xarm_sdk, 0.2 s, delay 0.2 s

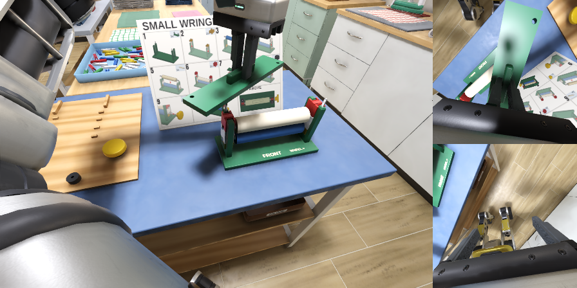R 297 -168 1120, 0 0 -100, 0 -100 0, 110. L 440 191 1093, -1 1 -100, 17 98 0, 14. Base. Head 32 47. Camera 108 42 1266, 58 36 -73, 53 -85 0
right.set_servo_cartesian([297.1, -167.8, 1120.0, 180.0, 0.0, 0.0])
right.set_gripper_position(850)
left.set_servo_cartesian([439.6, 191.3, 1092.9, 179.8, -0.8, 170.0])
left.set_gripper_position(105)
base.move(0.0, 0.0, 0.0)
head.move(32.0, 47.1)

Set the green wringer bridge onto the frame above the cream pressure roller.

right.set_servo_cartesian([296.8, -168.1, 1120.0, 180.0, 0.0, 0.0])
left.set_servo_cartesian([492.2, 124.2, 1061.1, 180.1, -0.2, 139.7])
left.set_gripper_position(0)
base.move(0.1, -0.1, 0.0)
